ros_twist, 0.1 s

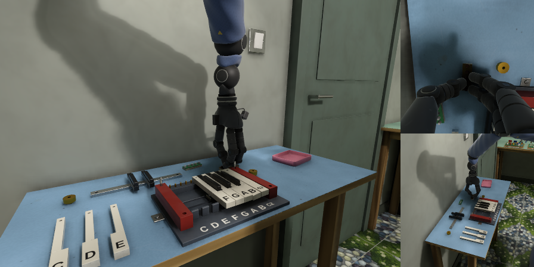R 315 -809 830, -2 0 -100, -15 99 0, 3, tips 0 -13 175, 15 12 177, -15 13 177. Base. Camera 608 -241 1047, -33 -92 -20, -94 34 -1

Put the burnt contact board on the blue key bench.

twist: {linear: {x: 0.000, y: 0.000, z: 0.000}, angular: {x: 0.00, y: 0.00, z: 0.00}}
gripper: {position: 0.017}
thumb: {thumb_x: 0.000, thumb_y: 0.000, thumb_z: 0.000}
index: {index_x: 0.000, index_y: 0.000, index_z: 0.000}
middle: {middle_x: 0.000, middle_y: 0.000, middle_z: 0.000}
cmd_vel: {linear: {x: 0.000, y: 0.000}, angular: {z: 0.00}}
